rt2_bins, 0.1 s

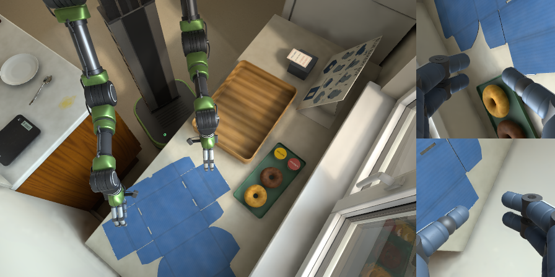R 701 -507 988, 63 -33 -70, 62 -32 71, 33, tips 0 -26 145, 12 24 147, -12 24 147. L 711 -101 989, 62 -39 -68, -57 36 -74, 32, tips 0 25 145, 12 -24 146, -12 -24 146. Base. Camera 999 -258 2120, -32 18 -93, 56 83 -3

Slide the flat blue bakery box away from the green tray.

0 128 128 120 128 128 128 188 128 128 128 128 128 128 128 128 128 127 128 120 128 128 128 188 128 128 128 128 128 128 128 128 128 128 128 128
